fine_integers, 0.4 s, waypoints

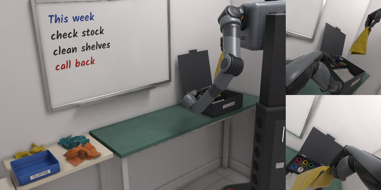R 389 99 417, 13 4 -99, 95 29 14, 0, tips 16 37 123, 24 52 125, 6 50 126, -13 48 121. L 226 296 150, 31 -83 -46, -94 -22 -25, 52, tips 16 -12 124, 27 -81 125, 6 -81 125, -16 -82 121. Base. Camera -1426 887 740, 95 -12 -30, -14 -99 -5
38944,9917,41743,18210,24562,1718,0,1626,3706,12314,2390,5194,12492,560,4987,12559,-1262,4764,12086,22558,29562,14999,17176,-15928,12802,5237,1632,-1193,12370,2662,-8061,12486,560,-8099,12480,-1568,-8153,12104,0,0,0

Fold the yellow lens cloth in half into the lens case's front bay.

39974,9729,40865,19937,23251,1728,0,2173,7194,10512,2189,2973,11371,560,3681,11846,-1312,4819,12082,23507,29037,16485,18160,-15720,12400,5273,1632,-1197,12373,2670,-8043,12485,560,-8087,12480,-1613,-8162,12079,1,1,0
